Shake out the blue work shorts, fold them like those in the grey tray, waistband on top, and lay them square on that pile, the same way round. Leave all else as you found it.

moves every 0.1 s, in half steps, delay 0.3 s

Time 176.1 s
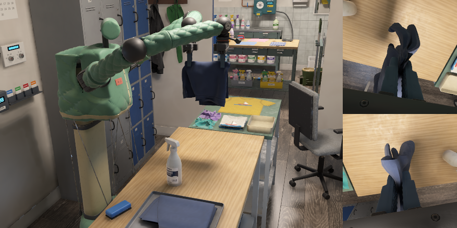C520 R565612724501600499470499405009e450574672 L522612741500600500530500595007e528561867

B501479500
B501475500
B501472500
B501468500
B501465499
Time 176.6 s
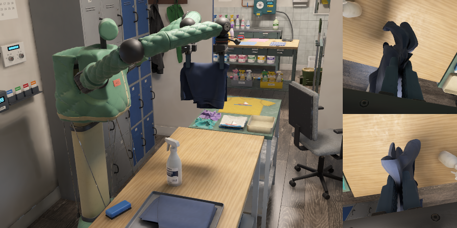C520 R563612716501600499470500405009e448574665 L519613732500600500530500595007e526561859

B502461499
B502459500
B502456500
B502453499
B502451499
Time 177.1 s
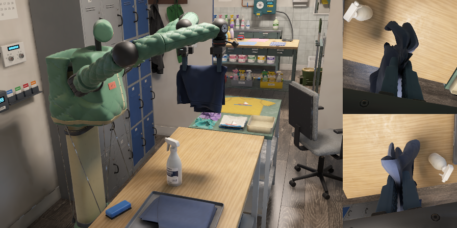C520 R557612699501600499470499405009e442574649 L514612715500600500530500595007e521561843

B502449500
B502446500
L496496503 B502445500
B502442499
B502442500
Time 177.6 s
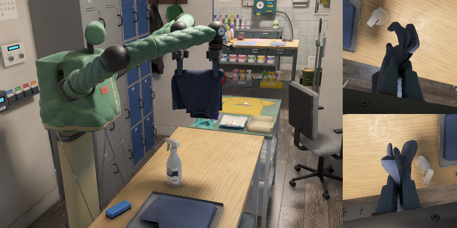C520 R550612675501600499470500405009e435574625 L506612691500600500530500595007e514561820

B502441499
B503440499
B503439500
B502440500
B502439499
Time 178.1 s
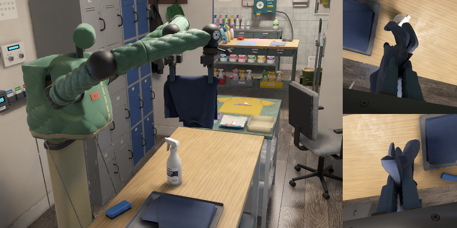C520 R541612646501600499470500405009e426574598 L497613663500600500530500595007e505561792

B503440499
B503440500
B502441500
R499496506500500502500 B502442500
B502443499
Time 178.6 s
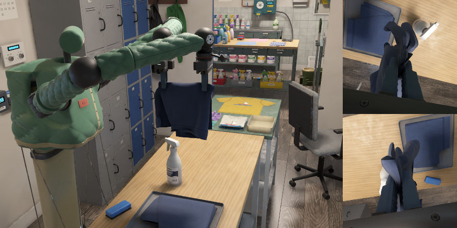C520 R531612616501600499470500405009e416574568 L487612633500600500530500595007e496561762

B502445499
B502446500
B502450500
B502450499
B502453500
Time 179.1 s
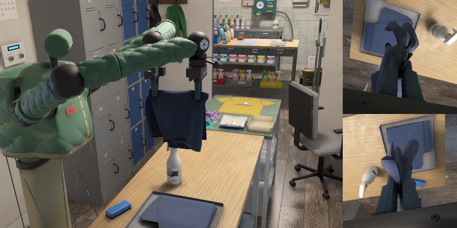C520 R522612588500600500469500405009e407574539 L478612605500600501530500595007e487561734

B502456500
B502459500
B502460500
B501465500
B501469499
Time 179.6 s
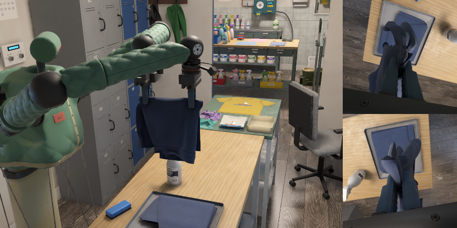C520 R514612565500600500469500405009e400574516 L471613581500600500530500595007e479561710

B501472499
B501475500
B501478500
B501482500
B500487500
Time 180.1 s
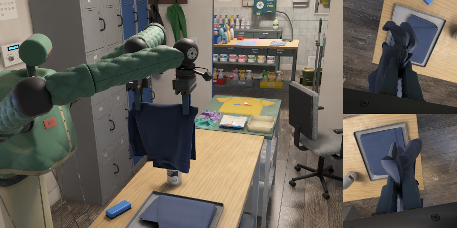C520 R509612548500600500469500405009e394574499 L465612565500600500531500595007e474561693

B500490500
B500494500
hold
hold
hold
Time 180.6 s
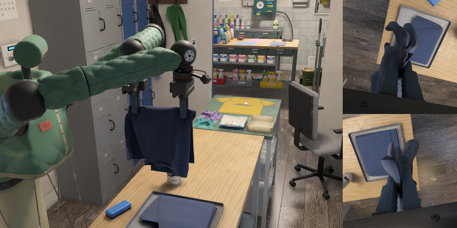C520 R507612541500600500469500405009e392574491 L463613558500600501531500595007e471561685

hold
hold
hold
hold
hold
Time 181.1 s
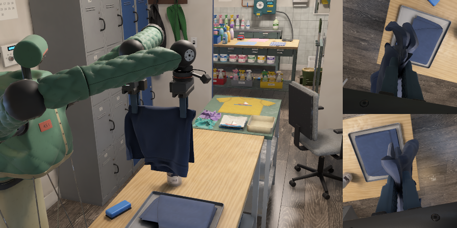C520 R507612541500600499469500405009e391574490 L463612558500600500530500595007e471561684

L499496506
hold
hold
hold
hold
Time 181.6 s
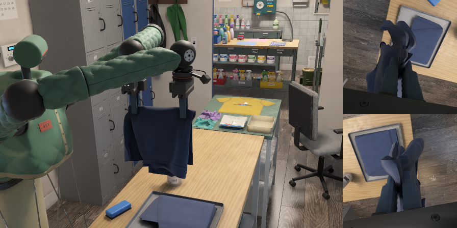C520 R506612541500600500469500405009e391574490 L463612558500600500530500595007e471561684

hold
hold
hold
hold
hold
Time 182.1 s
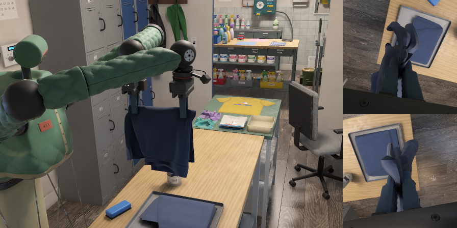C520 R506612541500600500469500405009e391574490 L463613558500600500530500595007e471561684

hold
hold
hold
hold
hold
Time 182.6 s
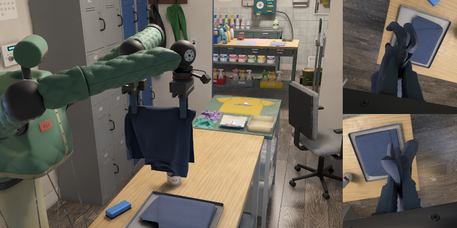C520 R507612541500600500469500405009e391574490 L463613558500600500530500595007e471561684

hold
hold
hold
hold
hold
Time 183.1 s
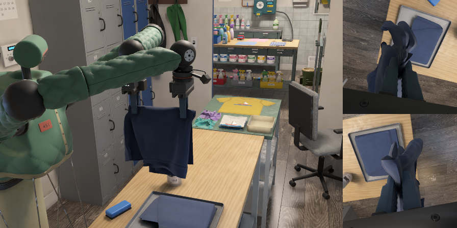C520 R506612541500600500469500405009e391574490 L463613558500600500530500595007e471561684

hold
hold
hold
hold
hold
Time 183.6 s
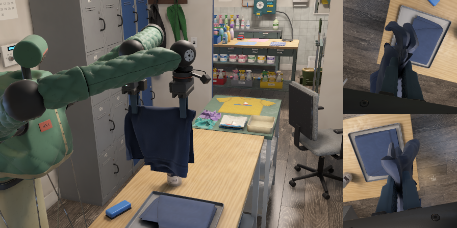C520 R507612541500600500469500405009e391574490 L463613558500600500530500595007e471561684

hold
hold
hold
hold
hold
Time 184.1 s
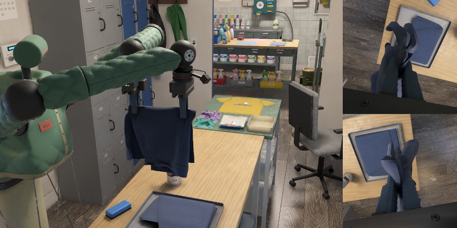C520 R507612541500600500469500405009e391574490 L463613558500600500530500595007e471561684

hold
hold
hold
hold
hold
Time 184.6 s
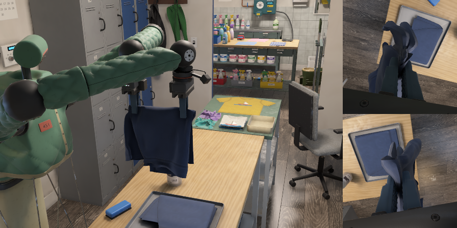C520 R507612541500600500469500405009e391574490 L463613558500600500530500595007e471561684

hold
hold
hold
R502526500 L496524501
R505556495500498500500 L494552499
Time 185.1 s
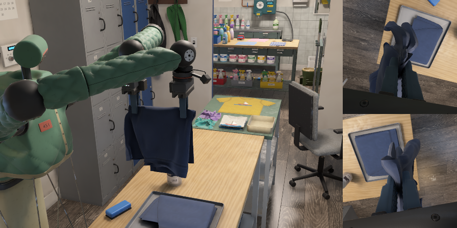C520 R507612541500600500469500405009e391574490 L463613558500600500530500595007e471561684

R507574493 L497570494
R507570493 L501568494e519538481
R503568495500498500500 L501568494e517536481
R500568498 L500568498e518538483
R498566500 L498566500e520544483
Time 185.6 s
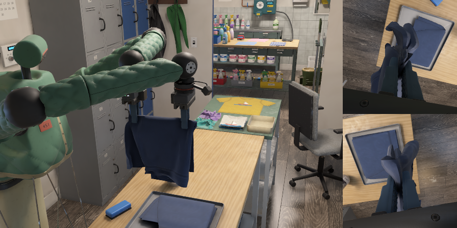C520 R508623540500600500469500405009e392579488 L463623556500600500531500595007e473565683

R500564500 L498566500498498500500e520544483
R500568500 L498568500e519544481
R502566500 L500566500
R500568500 L500570502
R498566502e520536501 L500568502
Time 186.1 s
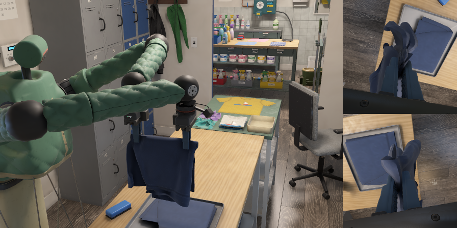C520 R508642538500600500470500405009e393587485 L463642555500600500530500595007e476572681

R499568504e521536503 L499568504
R499566506 L497568505
R499564506 L497566505e513542482
R499564506 L499566504
R499568506 L499568506
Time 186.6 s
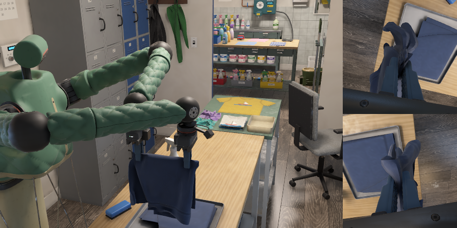C520 R509661538500600500470500405009e394594483 L464661555500600500530500595007e480580678

R499564506 L499564506
R499540504 L499540506
R499512504
hold
hold
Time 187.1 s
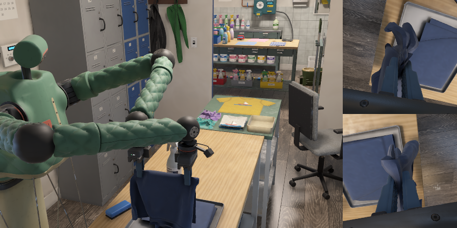C520 R509678539500600500470500405009e396603482 L464678555500600500530500595007e483589676

hold
hold
R502496502
hold
hold
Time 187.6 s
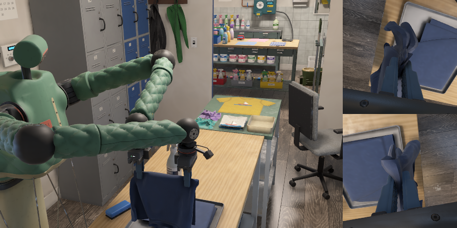C520 R509679539500600500470500405009e397603481 L464679555500600500530500595007e484590676

hold
hold
hold
hold
hold
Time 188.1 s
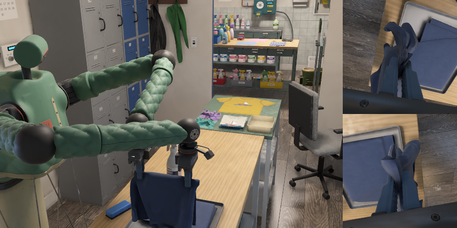C520 R509679539500600500470500405009e397604482 L464679555500600500530500595007e484590676

hold
hold
hold
hold
hold
hold
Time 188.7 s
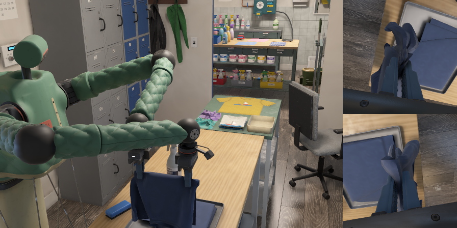C520 R509679539500600500470500405009e397604482 L464679555500600500530500595007e484590676

hold
hold
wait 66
R499514510 L499514510e505518495
R501532518 L501532518e508524497
R503542522 L501542522
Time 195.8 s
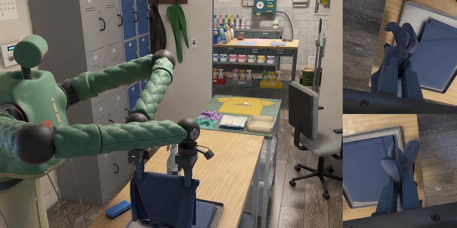C520 R509679539500600500470500405009e397604482 L464679555500600500530500595007e484590676

R505538523 L504540524
R506536525 L506536525
R506532529 L506534529
R509528531 L507530531
R509528533e536524527 L507530533
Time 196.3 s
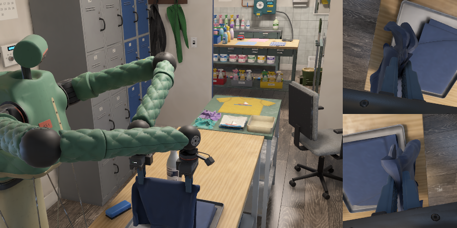C520 R510688543500600500470500405009e400607483 L465688559500600500530500595007e485593678

R509528535e539520531 L511528535
R512526537 L512528537
R512526539 L512526539e507520517
R512526539 L512528539e507522521
R512524537 L512524537
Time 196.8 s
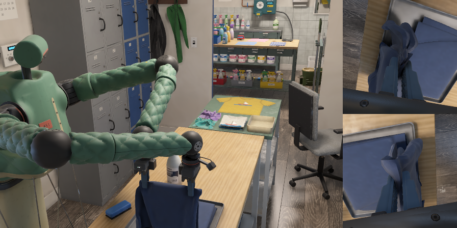C520 R513696550500600500470500405009e405610487 L468697567500600500530500595007e487598684

R512524537 L510524537
R512524537 L512524539
R512524539 L512524539
R512524541 L512524539
R512524539 L512524539e505522523
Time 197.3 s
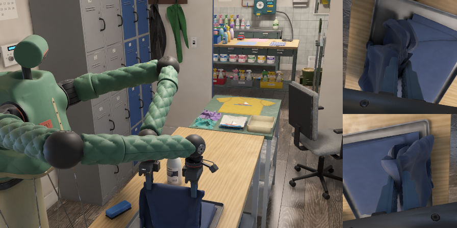C520 R516704559500600500470500405009e412614493 L471704576500600500530500595007e488601691

R512524539 L510526539
R511524535 L512524537
R512526537 L510526537
R511526535 L509528535
R511526535 L511528535
